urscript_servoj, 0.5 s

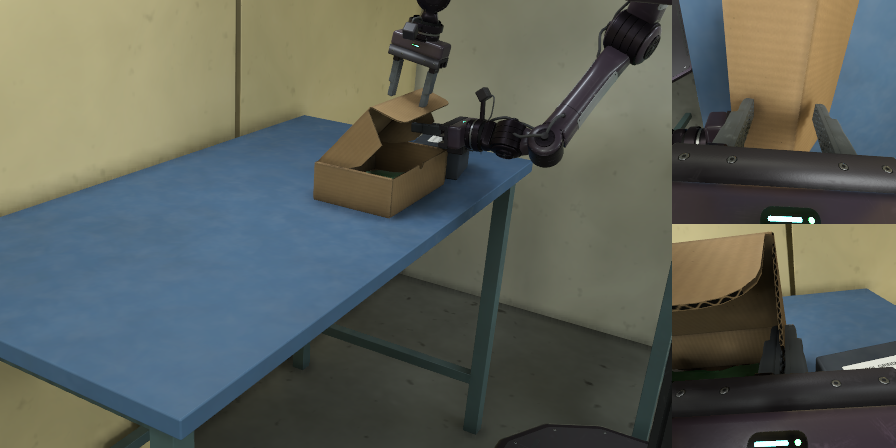R joints 17 15 -81 53 68 -8 52, 549 -123 121, 100 -2 -6, -2 -100 -1, 2. L joints 83 6 -106 73 -68 -11 66, 529 -11 213, 17 0 -99, 99 -1 17, 62. Torso joints 927. Base. Camera -131 1461 560, 45 -81 -37, -86 -50 5
servoj([0.3028, 0.2649, -1.4152, 0.9326, 1.1790, -0.1440, 0.9102]) # right
rq_move(250) # right
servoj([1.4503, 0.1079, -1.8549, 1.2671, -1.1797, -0.1871, 1.1561]) # left
rq_move(112) # left
set_torso([0.927])
set_base([0.000, 0.000, 0.0000])

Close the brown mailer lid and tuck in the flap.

servoj([0.3034, 0.2604, -1.4147, 0.9263, 1.1814, -0.1428, 0.9075]) # right
rq_move(255) # right
servoj([1.3798, 0.0462, -1.8974, 1.0927, -1.0980, -0.1727, 1.0579]) # left
set_base([0.000, 0.000, 0.0001])
